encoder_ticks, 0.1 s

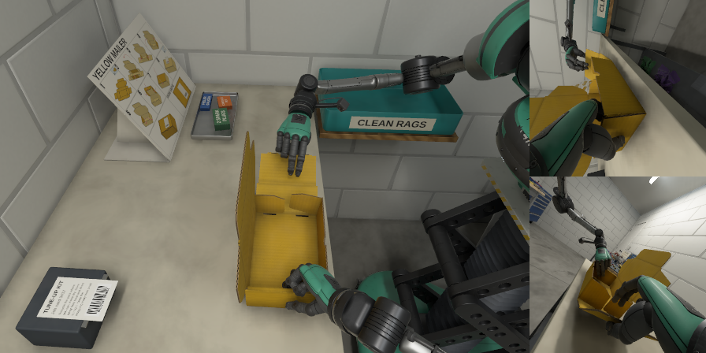R joints 29 46 -28 90 117 -63 -77, 487 -148 94, 11 53 -84, 15 83 54, 33, tips 15 22 124, 23 69 125, 6 70 125, -10 40 66, -21 39 60. L joints 13 48 -25 111 67 -41 -78, 497 161 33, 65 -2 -76, -3 100 -6, 3, tips 14 -39 123, 22 -57 123, 3 -57 124, -10 -43 55, -22 -41 50. Torso joints 253. Base. Camera 545 483 670, 2 -72 -69, -100 -4 2
2382,2577,1735,3075,3375,1327,1166,33,15,22,124,23,69,125,6,70,125,-10,40,66,-21,39,60,2199,2594,1759,3313,2811,1583,1158,3,14,-39,123,22,-57,123,3,-57,124,-10,-43,55,-22,-41,50,253,0,0,2048

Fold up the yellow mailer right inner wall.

2489,2540,1662,3081,3297,1305,1261,29,15,26,124,23,69,125,6,70,125,-10,41,65,-22,39,59,2199,2584,1748,3296,2805,1588,1149,0,21,-75,101,20,-42,116,5,-38,114,-10,-43,57,-21,-41,50,253,0,0,2048
